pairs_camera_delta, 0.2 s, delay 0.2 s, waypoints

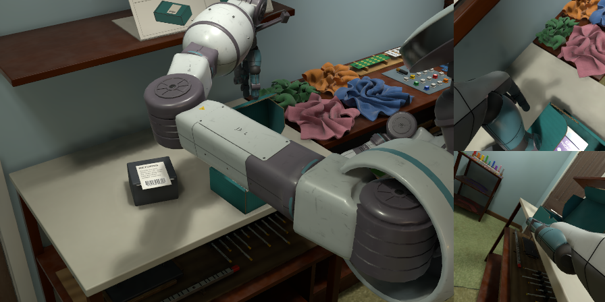R 314 125 1612, -29 86 42, -92 -13 -38, 33, tips 73 128 92, 37 174 124, 6 189 126. L 64 -163 1583, 13 97 19, 30 14 -94, 32, tips 21 -22 153, 21 -95 154, 9 -55 92. Base. Camera 1732, -2 -85 -52

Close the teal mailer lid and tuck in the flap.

R: position x=-1 y=+0 z=+0 rotation rx=+0.0 ry=+0.0 rz=-0.3 grip=+1 thumb thumb_x=-1 thumb_y=+0 thumb_z=+1 index index_x=+0 index_y=+3 index_z=-5 middle middle_x=+0 middle_y=+0 middle_z=+1 | L: position x=+7 y=+19 z=+4 rotation rx=-2.6 ry=+0.7 rz=-1.1 grip=-13 thumb thumb_x=+0 thumb_y=-12 thumb_z=-2 index index_x=+2 index_y=+12 index_z=-1 middle middle_x=+0 middle_y=+0 middle_z=-2 | base forward=+1 left=+0 turn_left=+0.0
